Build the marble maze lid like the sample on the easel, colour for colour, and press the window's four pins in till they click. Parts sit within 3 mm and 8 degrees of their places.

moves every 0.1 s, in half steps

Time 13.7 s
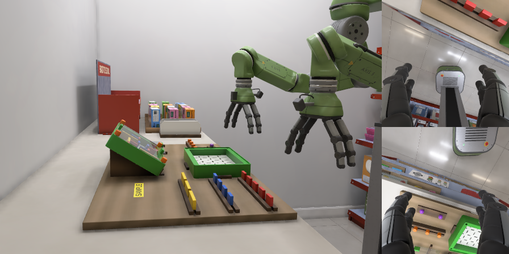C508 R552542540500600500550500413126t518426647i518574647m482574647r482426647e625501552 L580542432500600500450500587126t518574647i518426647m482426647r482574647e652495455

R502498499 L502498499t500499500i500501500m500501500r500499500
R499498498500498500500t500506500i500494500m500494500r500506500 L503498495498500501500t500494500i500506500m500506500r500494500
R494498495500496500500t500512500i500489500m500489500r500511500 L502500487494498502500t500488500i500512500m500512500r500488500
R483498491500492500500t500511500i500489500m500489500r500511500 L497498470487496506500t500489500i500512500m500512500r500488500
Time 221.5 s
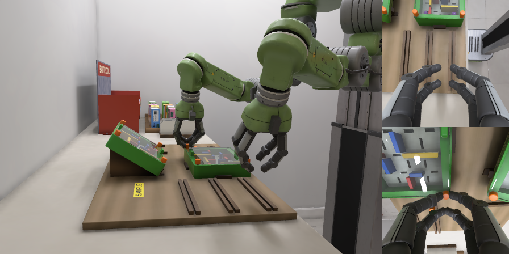C508 R501551509495597523401498485007t518490644i518513645m482504645r482495645e564508538 L538542413493591542599501515016t518516646i518484646m482484646r482515647e595490443

hold
hold
R504522505
R504516505
R503510503
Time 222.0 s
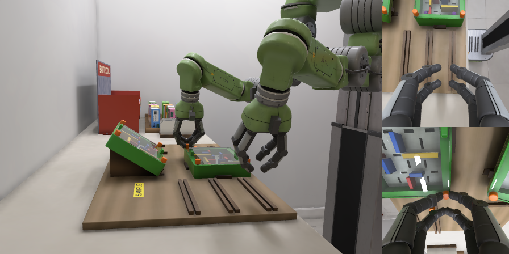C508 R501551509496597524401499485007t518490644i518513645m482504645r482495645e564508538 L538542413493591542599501515016t518516646i518484646m482484646r482515647e595490443

R502504501t501522489i500467481m500469479r500531479
R502500501t500508496i500487495m500488494r500512494
R502498501t500500499i500500501m500501500r500499500
Rt500499499i500501500
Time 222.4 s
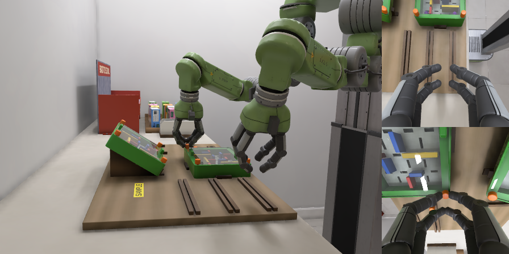C508 R500551509496597525401500485010t518488645i518513645m482505645r482493646e564507538 L538542413493591542599500515016t518516646i518484646m482484646r482515647e595490443

Ri500502500m500501500r500499500
R502490501t500499499i500502499m500501499r500499499
R502478501t500499500m500502500r500499500
R503472503t500494501i500505500m500509500r500491500
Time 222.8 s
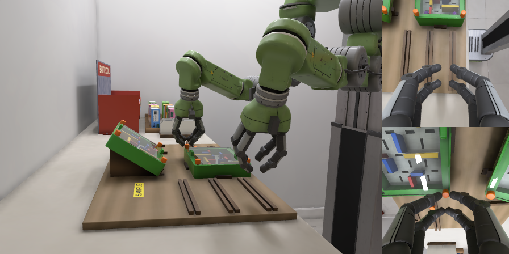C508 R501550509496597525401500485013t518487644i518516645m482507645r482492645e564506538 L538542413493591542599500515016t518516646i518484646m482484646r482515647e595490443

R504476505t500494502i500504501m500511501r500490501
R505486511t500496502i500502501m500510501r500491501
R508494519r500495501
R514498533t500500501i500500501m500503501
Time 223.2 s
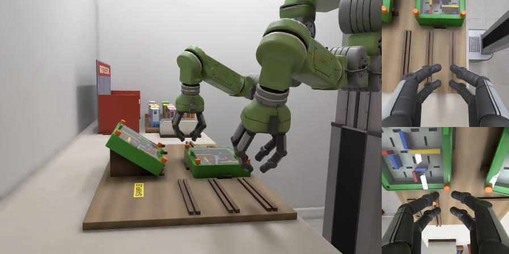C508 R501546510496597525401500485022t518481646i518519646m482518646r482482646e565504539 L538542413493591542599500515016t518516646i518484646m482484646r482515647e595490443

R521500548m500502500
R523498558t501499500r500499500
R524500562m500501500
R522504552
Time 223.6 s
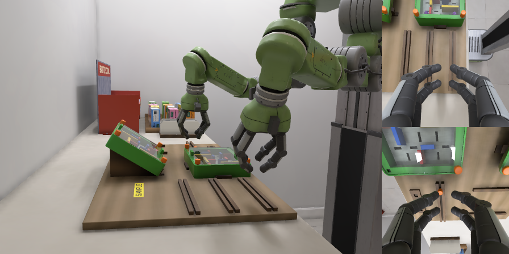C508 R505546520496597525401499485023t518481647i518520647m482519646r482481647e571506546 L538542413493591542599500515016t518516646i518484646m482484646r482515647e595490443

R515512537
R508522521
R505530509
R501526504
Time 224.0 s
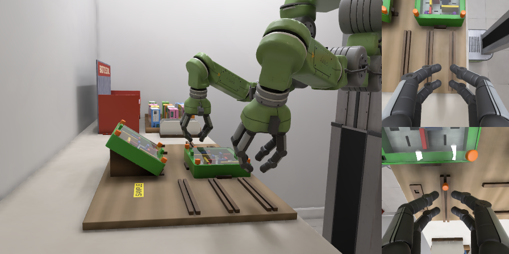C508 R508549527496597525401500485023t519480646i518520647m482520647r482481647e574511550 L538542413493591542599501515016t518516646i518484646m482484646r482515647e595490443

R501516502
R502508501
hold
hold
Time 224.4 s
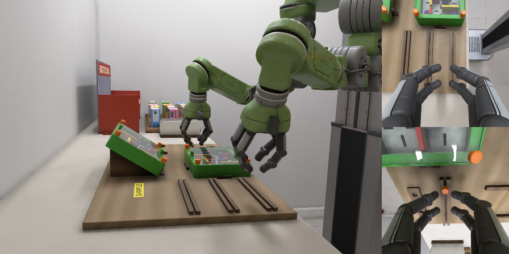C508 R508553527496597525401500485023t519480646i518520647m482520647r482481647e574512550 L538542413493591542599501515016t518516646i518484646m482484646r482515647e595490443

hold
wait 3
R501502504
R501508504
R501512504
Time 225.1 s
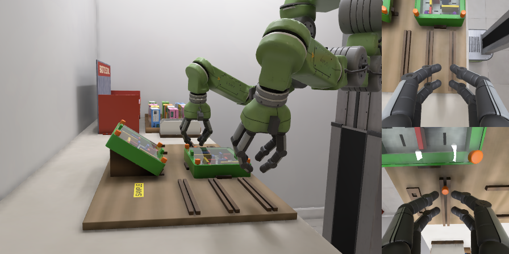C508 R508553527496597525401500485023t519480646i518520647m482520647r482481647e574513550 L538542413493591542599501515016t518516646i518484646m482484646r482515647e595490443

R501514504e501502502
R501510504e501498502
R502506501e500496500 Le498502499
R502504501
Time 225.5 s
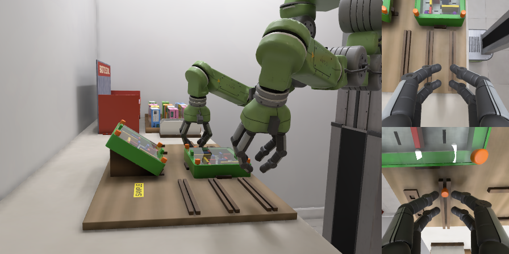C508 R508556527496597525401500485023t519480646i518520647m482520647r482481647e575513550 L538542413493591542599500515016t518516646i518484646m482484646r482515647e595490443

hold
hold
Rt500502500i500497500m500497500r500503500
Rt500504500i500495500m500495500r500505500
Rt500504500i500495500m500495500
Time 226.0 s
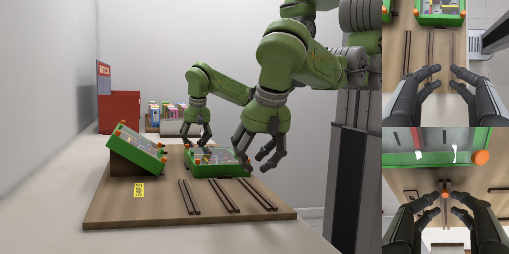C508 R508556527496597525401500485020t519482646i518518647m482518647r482483647e575513550 L538542413493591542599500515016t518516646i518484646m482484646r482515647e595490443

Rt500504500i500495500m500495500r500505500
Rt500504500i500495500m500495500r500505500
Rt500504500i500495500m500495500r500505500
Rt499500500i500499500m500495500r500505500
